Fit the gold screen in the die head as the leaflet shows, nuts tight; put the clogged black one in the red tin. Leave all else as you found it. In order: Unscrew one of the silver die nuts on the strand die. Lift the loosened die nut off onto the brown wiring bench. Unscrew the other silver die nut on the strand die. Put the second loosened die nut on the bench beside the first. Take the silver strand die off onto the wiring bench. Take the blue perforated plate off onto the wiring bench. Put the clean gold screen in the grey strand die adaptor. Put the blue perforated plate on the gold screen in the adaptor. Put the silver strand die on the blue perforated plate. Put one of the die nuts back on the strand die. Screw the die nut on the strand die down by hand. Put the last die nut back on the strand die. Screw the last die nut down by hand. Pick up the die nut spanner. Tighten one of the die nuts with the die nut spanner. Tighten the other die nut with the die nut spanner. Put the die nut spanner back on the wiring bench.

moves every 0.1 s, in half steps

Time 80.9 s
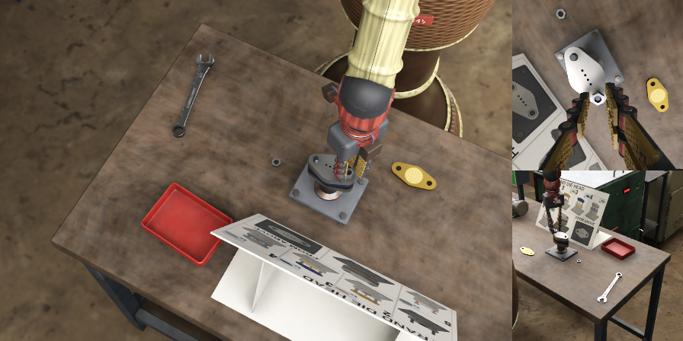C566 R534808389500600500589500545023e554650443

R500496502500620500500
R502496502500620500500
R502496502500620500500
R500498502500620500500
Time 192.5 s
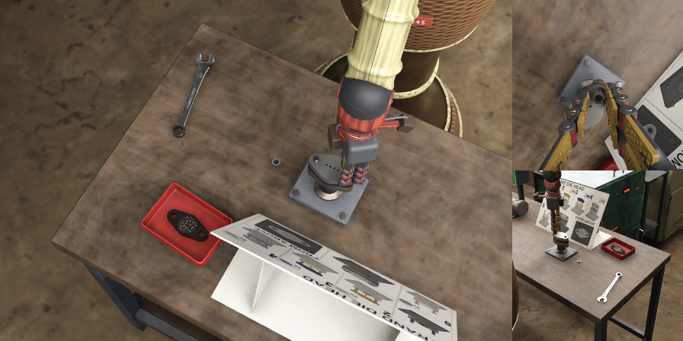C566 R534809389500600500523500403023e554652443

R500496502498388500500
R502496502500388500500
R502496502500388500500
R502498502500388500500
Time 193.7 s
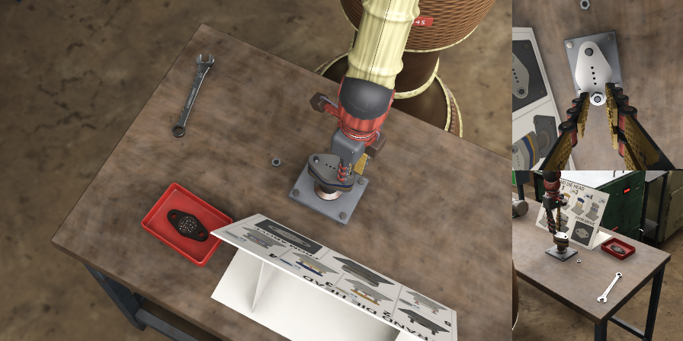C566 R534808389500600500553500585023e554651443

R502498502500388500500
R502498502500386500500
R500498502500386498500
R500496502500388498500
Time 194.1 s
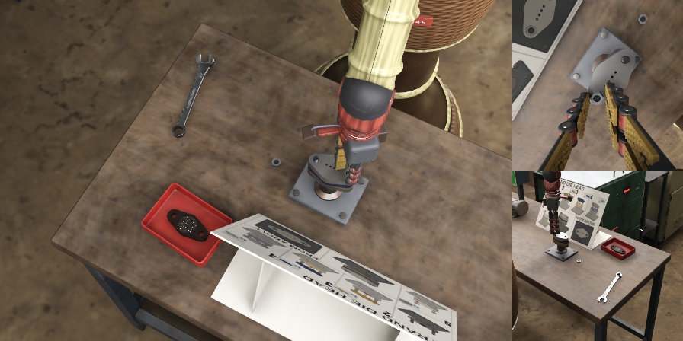C566 R534809389500600501476500597023e554651443

R500496502500396500500
R500496502498432500500
R502496502498472500500
hold
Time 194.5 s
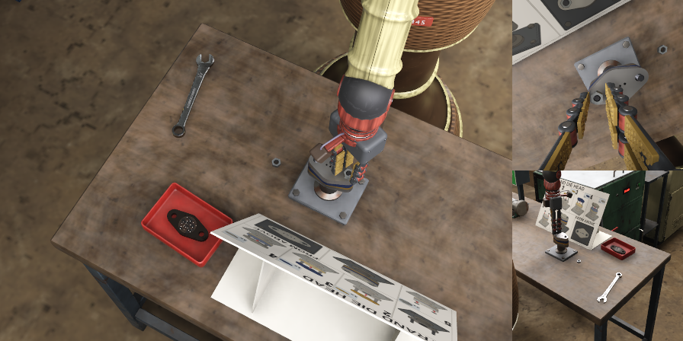C566 R534808389500600500440500580023e554651443

hold
R500498504
hold
hold
R500498502
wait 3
R500496502500500500483
hold
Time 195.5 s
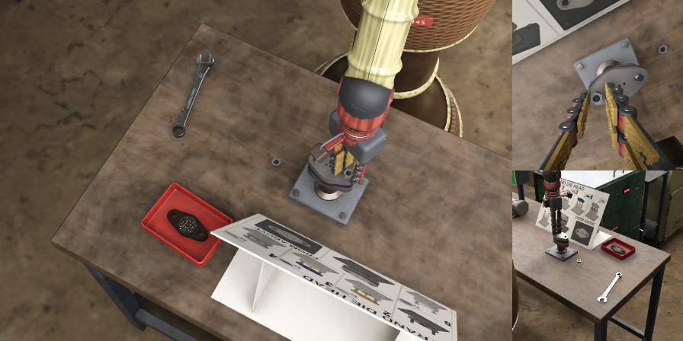C566 R534809389500600500440500580023e554651443

hold
hold
hold
hold
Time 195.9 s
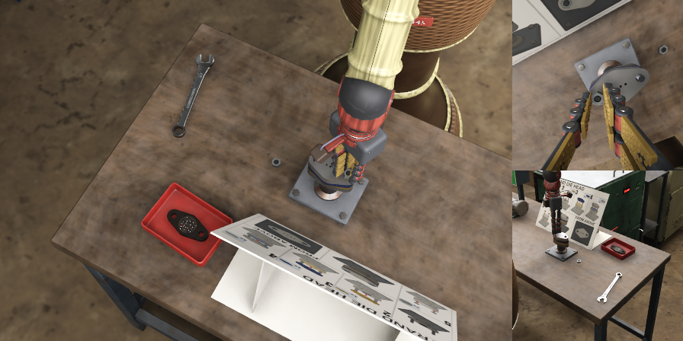C566 R534809389500600500440500580016e554651443

hold
hold
R499496506500506500500
R499496506502544500500
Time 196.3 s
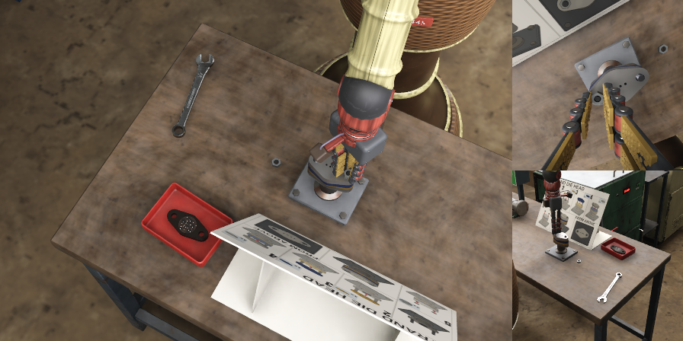C566 R534809389500600499443501583016e554651443

R499496506502586500500
R499496506502610500500
R499496506500616500500
R499496506500616500500
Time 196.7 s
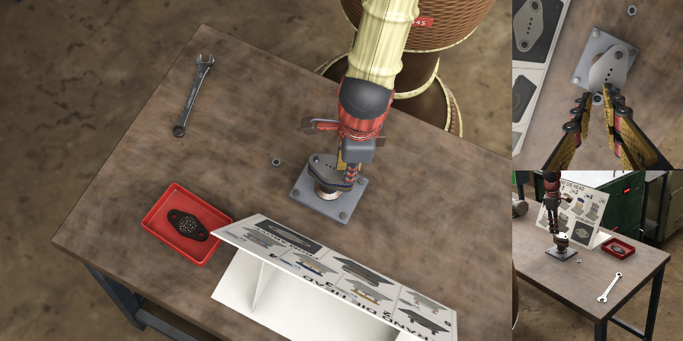C566 R534809389500600500505500600016e554651443

R499496506502616500500
R499496506502616500500
R499496506502616500500
R499496506500616500500
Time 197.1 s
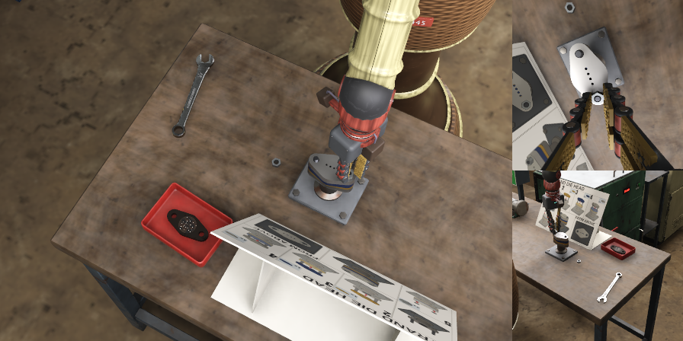C566 R534809389500600500581500558016e554651443

R499496506500616500500
R497496506500616500500
R497496506502616500500
R497496506502616498500
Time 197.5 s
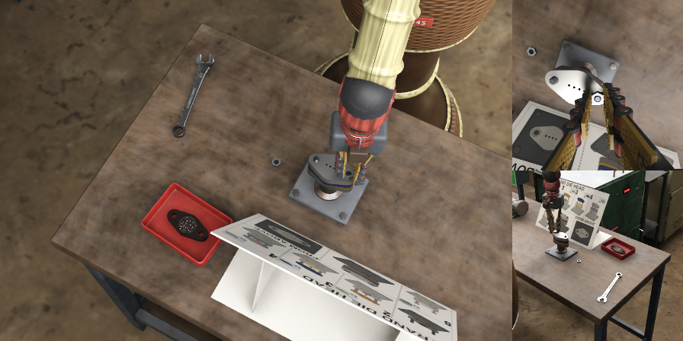C566 R534809389500600500600500492016e554651443

R497496506500616500500
R497496506500616500500
R497496506500616500500
R497496506500616500500
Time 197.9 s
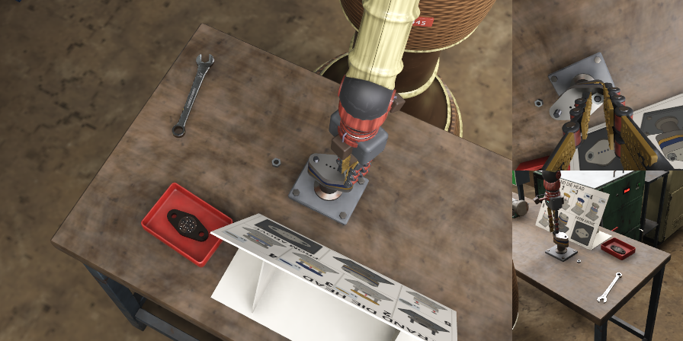C566 R534809389500600500563500423016e554651443

R497496506500616500500
R497496506502616500500
R497496506502618500500
R497496506500616500500
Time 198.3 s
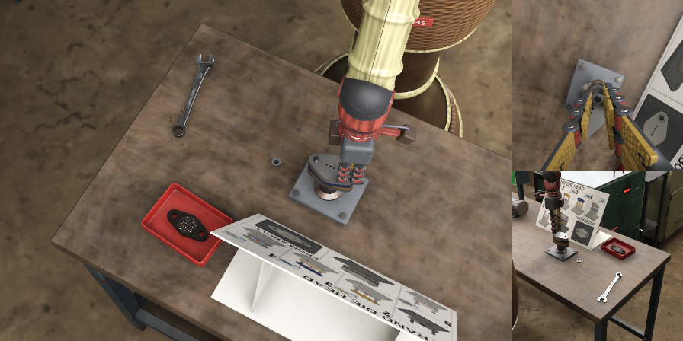C566 R534809389500600500478500402016e554651443

R497496506500616500500
R497496506502618500500
R499498506502612500500
R500498504500572502500
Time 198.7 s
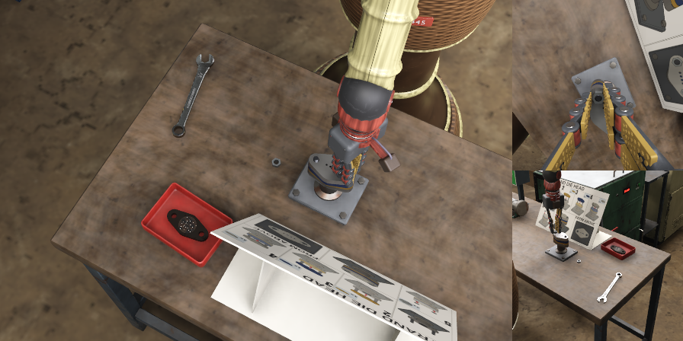C566 R534809389500600500417500445017e554652443

R498498504500530502500
hold
hold
R498498504500502500510
hold
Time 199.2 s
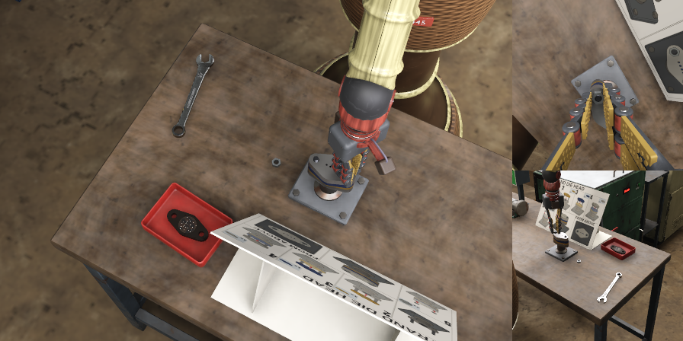C566 R534809389500600500414500450016e554652443

hold
hold
hold
hold
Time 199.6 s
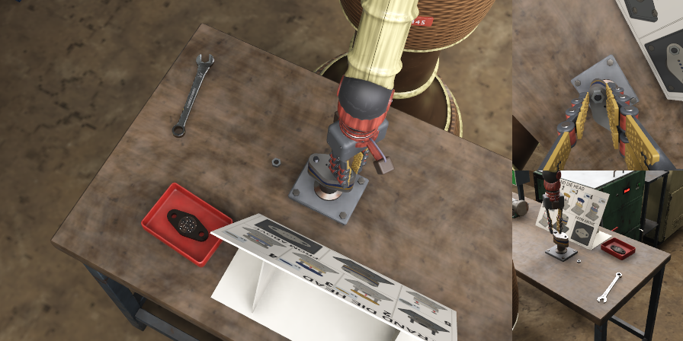C566 R534809389500600500413500450025e554652443

R500496502500494500500
R500494502500464500500
R500494502500430500500
R500494502500410500500
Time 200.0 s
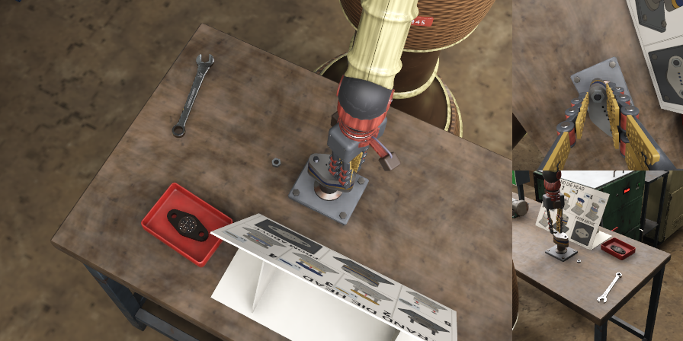C566 R534809389500600500428500431026e554651443

R502496502500406500500
R502496502500406500500
R502496502500406500500
R500494502500406500500
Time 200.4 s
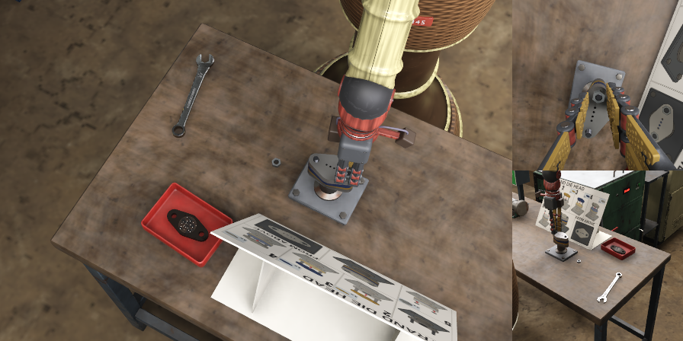C566 R534808389500600500477500403026e554651443

R500492502500410500500
R498476504500434500500
R493458507500460500500
R476456516500470500500
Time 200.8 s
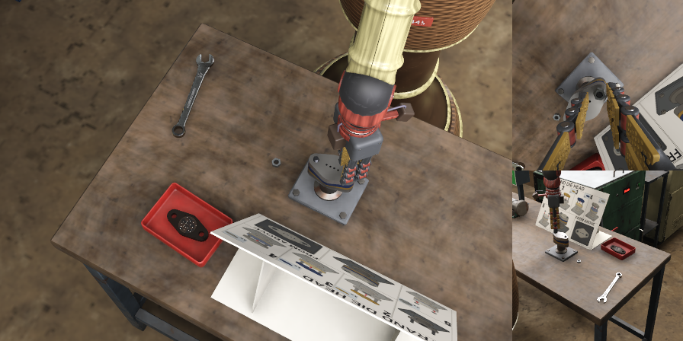C566 R534806389500600500530500405026e555648445

R459470526500466500500
R444486535500460498500
R438494536500460498500
R436498540500460500500
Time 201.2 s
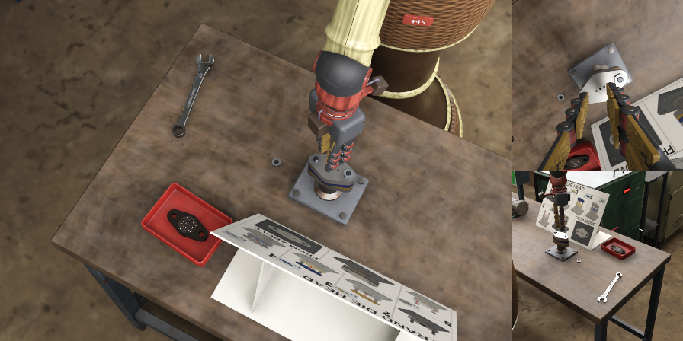C566 R524801395501600500556499417026e549646450

R436498540500458502500
R436496540500458502500
R438498540502460502500
R442502539502460500500
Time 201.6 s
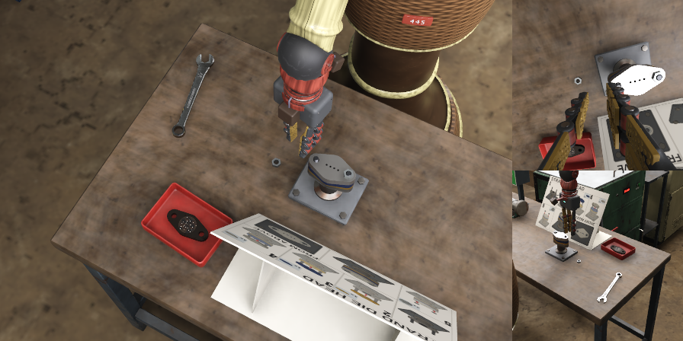C566 R510801403500600500577500436026e542646454

R449510533500458500500
R461524527500458502500
R474540518500460502500
R489556511500460502500
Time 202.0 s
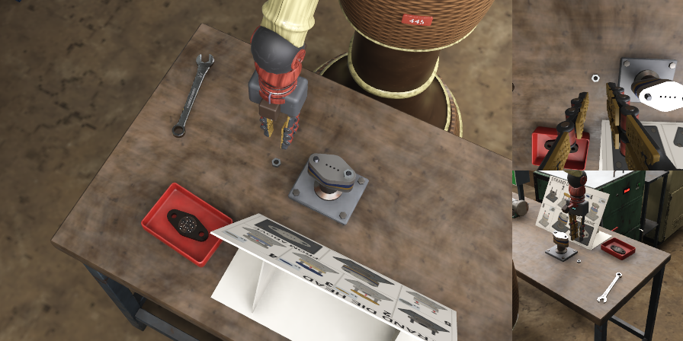C566 R502805408501600500591499458026e536650455

R496566504500460502500
R502570504500458502500
R502568502500460502500
R504558504500466500500
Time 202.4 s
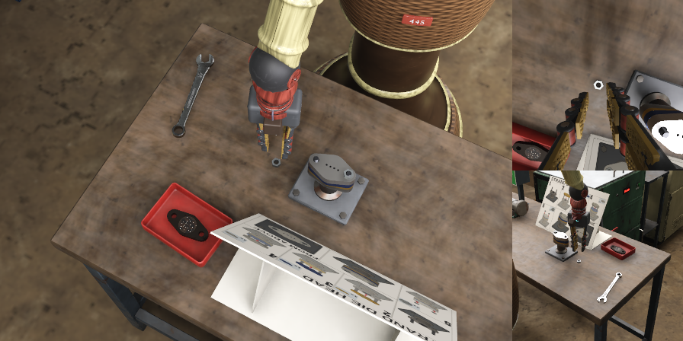C566 R500819409500600500599500486026e531660450

R504546502498474500500
R502524502498484502500
R502506502
hold
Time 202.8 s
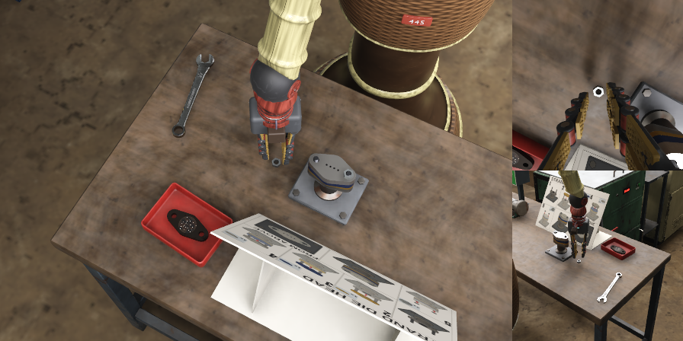C566 R500827409500600500600500502026e529665448

hold
hold
hold
hold
R504496498
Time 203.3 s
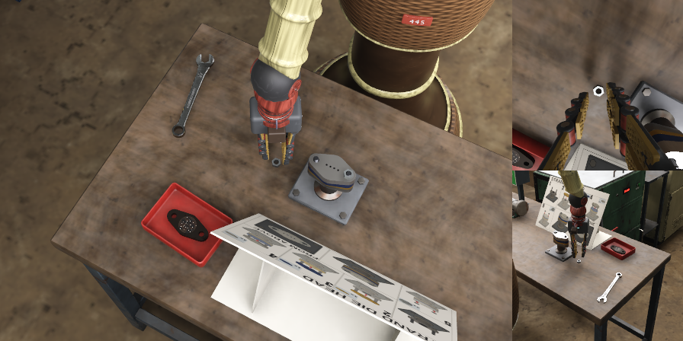C566 R500827409500600500600500502026e529665448

hold
hold
hold
R502508502500490500504
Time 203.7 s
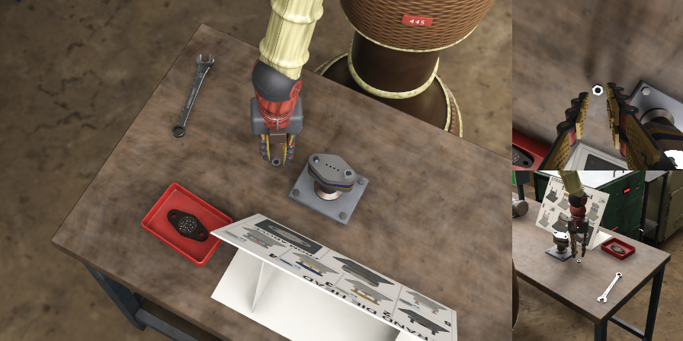C566 R501827408500600500600500502026e530665448

R502520502500480500500
R502530502500478500500
R502530502500484500500
R504526502
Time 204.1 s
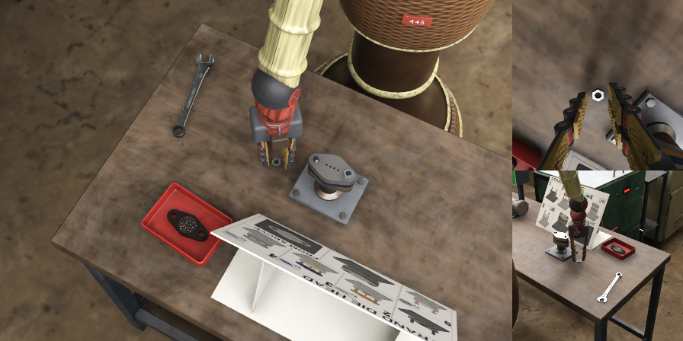C566 R501833409500600500599500515030e528669446

R504518502
R504508504
hold
R502496502
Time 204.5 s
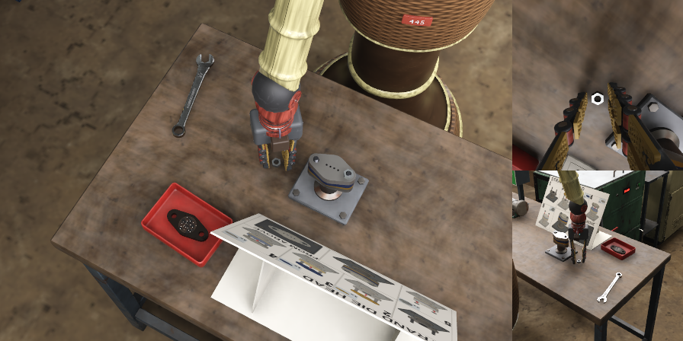C566 R501836409500600500599500515030e527672445

hold
hold
R502498502500500500478
hold
R502496502
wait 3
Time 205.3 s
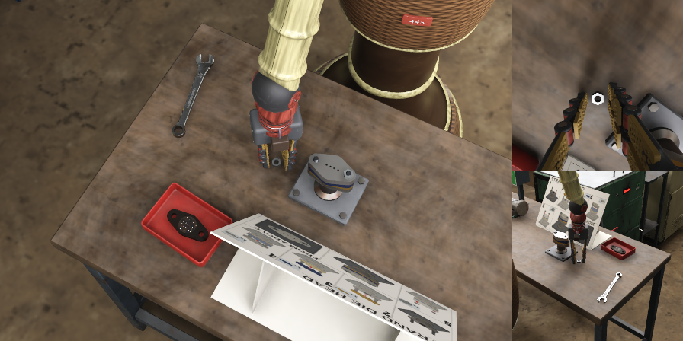C566 R501836409500600500599500515030e527672445

hold
hold
hold
hold
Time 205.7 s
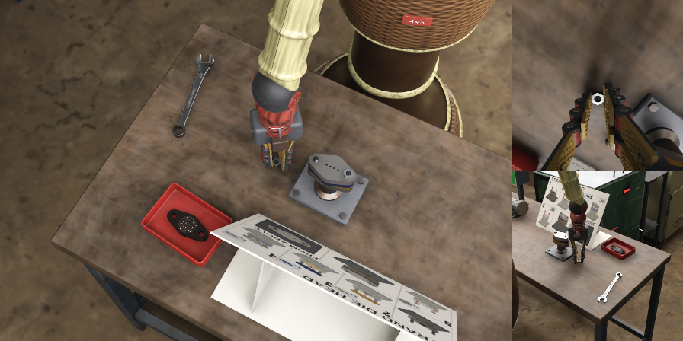C566 R501836409500600500599500515017e527672445

hold
hold
R502486500500496500500
R502466500500490500500
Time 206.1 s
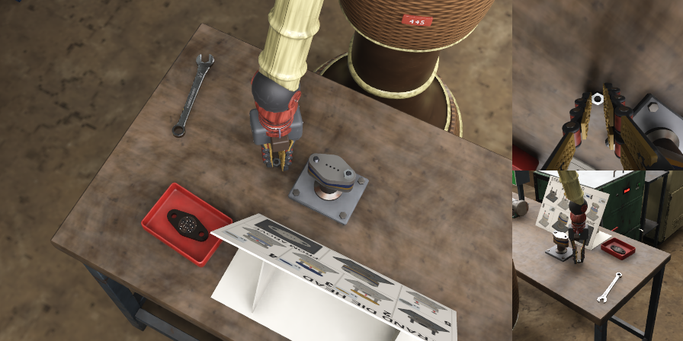C566 R501835409500600500599500516016e528671445

R502448500498480500500
R502440502500470500500
R502438502500462500500
R500438500500460500500
